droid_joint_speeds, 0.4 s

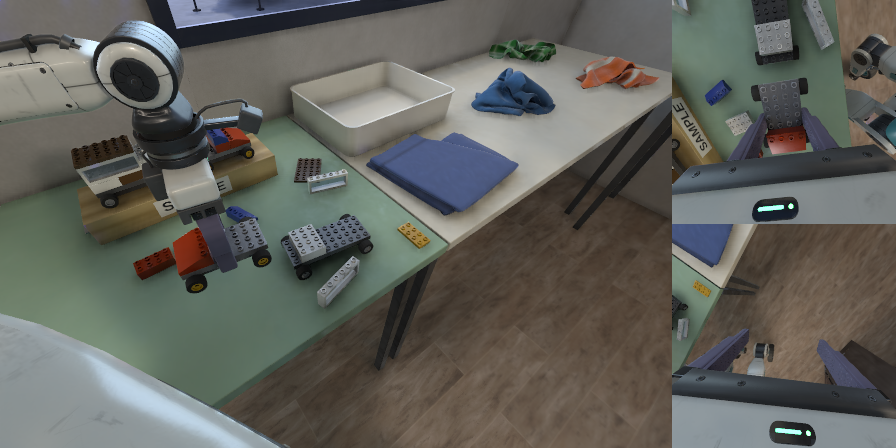R joints 132 37 -116 69 -60 103 -149, 510 -290 308, 0 0 -100, -4 -100 0, 128. L joints 107 76 -98 129 98 -94 14, 339 311 108, 0 0 -100, -63 -78 0, 62. Torso joints 275. Base. Head 24 46. Camera 143 32 464, 63 28 -73, 40 -92 0

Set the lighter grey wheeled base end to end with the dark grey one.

[0.00, 0.00, 0.00, 0.00, 0.00, 0.00, 0.00, 0.00, -0.30, 0.01, -0.15, 0.04, -0.33, 0.29, 0.03, 0.60, 0.000, 0.000, 0.000, 0.000, 0.00, 0.00]
